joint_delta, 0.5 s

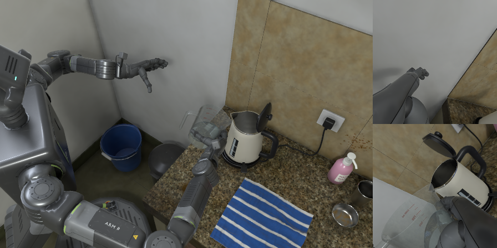R joints 79 49 -96 93 138 -10 41, 556 -67 207, -3 99 -16, 94 -2 -34, 96, tips 13 -12 123, 21 113 120, 4 105 125, -13 105 121, -28 102 104. L joints 31 58 -33 136 17 -73 127, 482 217 245, 63 -57 -53, -67 -74 0, 96, tips 15 36 106, 21 -129 107, 4 -130 108, -13 -131 104, -30 -124 85. Torso joints 334. Camera 227 -681 1139, 23 57 -79, 92 -39 -1

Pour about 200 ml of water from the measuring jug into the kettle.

R497440570382512350610495t500525503i499481506m501485501r501492501l500501500 L498501500501498501501500t501500500i500499499m500500500r500500500l500499498 T501
